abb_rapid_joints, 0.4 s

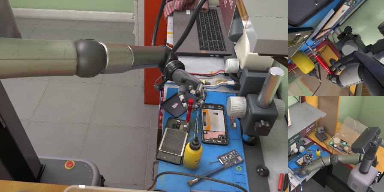R joints 76 -22 52 34 35 107 -150, 566 -17 116, -7 -100 -4, 100 -6 -6, 6, tips 13 30 104, 20 48 106, 5 47 106, -9 36 46. Torso joints 739. Camera 487 -531 654, -6 71 -70, 100 9 0
MoveAbsJ [76.1,-21.6,52.4,34.5,34.8,107.1,-149.8], vmax, fine, tool0;
g_MoveTo 5.5;
Set_thumb [12.6,29.6,104.2];
Set_index [19.7,48.2,105.7];
Set_middle [4.5,47.3,105.5];
Set_ring [-8.6,36.4,46.5];
Set_torso [739.3];

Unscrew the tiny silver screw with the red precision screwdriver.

MoveAbsJ [75.4,-22.2,52.1,33.0,34.6,106.5,-150.1], vmax, fine, tool0;
g_MoveTo 0.0;
Set_thumb [14.3,45.9,98.1];
Set_index [18.4,39.1,102.4];
Set_middle [4.3,40.4,102.6];
Set_ring [-8.6,36.4,46.4];
